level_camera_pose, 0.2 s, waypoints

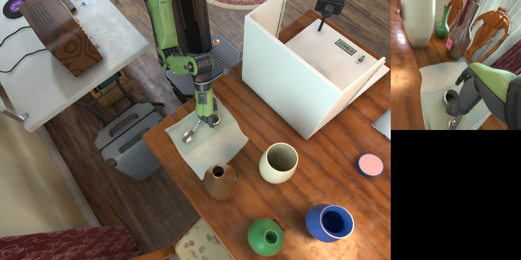R -56 931 419, 17 98 -5, -20 -1 -98, 38, tips 15 10 124, 16 83 126, 6 44 74, -10 40 66. Camera 983, -13 92 37, 99 14 0
R486733355517598495480499402038t500500500i500500500m500500500r500500500

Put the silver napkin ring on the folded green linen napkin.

R483715358518597486481489402048t500493500i500508500m500500499
